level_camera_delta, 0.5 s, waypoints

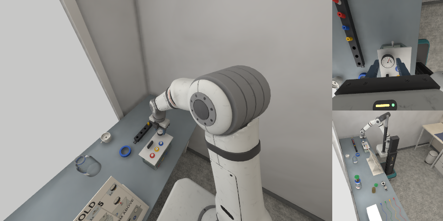R -38 590 393, 0 100 1, 85 0 -53, 49. Base. Head 33 46. Camera 755, 0 72 69, 100 0 0

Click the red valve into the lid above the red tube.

R495485530505475498500 B500500500 E498500
